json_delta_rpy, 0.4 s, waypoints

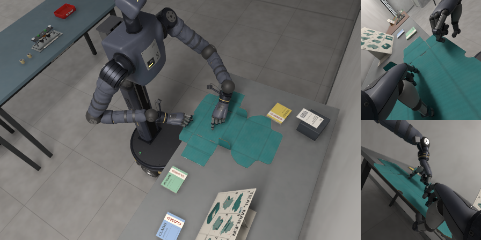R 341 -77 13, 42 30 -85, 78 35 51, 27, tips 16 17 106, 16 76 108, 6 43 74, -10 40 66, -21 39 60. L 489 11 13, 1 -1 -100, -3 100 -1, 73, tips 15 14 122, 15 -104 124, 6 -44 75, -10 -40 67, -21 -39 59. Base. Camera 837 -761 1255, -36 45 -82, 86 51 -10

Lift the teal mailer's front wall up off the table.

{"right": {"position": {"x": 29.2, "y": -0.2, "z": -20.0}, "rotation": {"roll": 0.0, "pitch": 0.2, "yaw": 0.3}, "thumb": {"thumb_x": -0.2, "thumb_y": 0.2, "thumb_z": -0.8}, "index": {"index_x": -0.4, "index_y": 0.1, "index_z": 0.0}, "middle": {"middle_x": 0.0, "middle_y": 0.1, "middle_z": -0.5}, "ring": {"ring_x": 0.0, "ring_y": -0.2, "ring_z": 0.3}, "little": {"little_x": 0.2, "little_y": 0.0, "little_z": 0.1}}, "left": {"position": {"x": -0.6, "y": 2.6, "z": -11.9}, "rotation": {"roll": 0.3, "pitch": 0.4, "yaw": -0.1}, "grip": 0.61, "thumb": {"thumb_x": -1.0, "thumb_y": -7.3, "thumb_z": 2.4}, "index": {"index_x": 0.8, "index_y": 12.3, "index_z": 3.6}, "middle": {"middle_x": 0.0, "middle_y": 0.0, "middle_z": -0.1}, "ring": {"ring_x": 0.1, "ring_y": -0.4, "ring_z": -0.3}, "little": {"little_x": 0.4, "little_y": 0.1, "little_z": 0.8}}}
